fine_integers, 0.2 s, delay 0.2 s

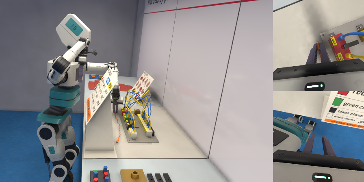R 211 -223 357, -5 -1 -100, 29 -96 0, 32. L 433 163 23, -1 47 -88, 100 2 1, 13. Base. Camera 659 -1840 752, -3 97 -25, 99 6 11
21127,-22260,35698,31023,4650,-736,3155,43275,16258,2262,-19206,-19715,-4906,1259,0,0,0

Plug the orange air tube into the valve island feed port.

21117,-22250,35737,31021,4651,-734,3155,42770,17402,2576,-19200,-19708,-4843,0,5,3,0
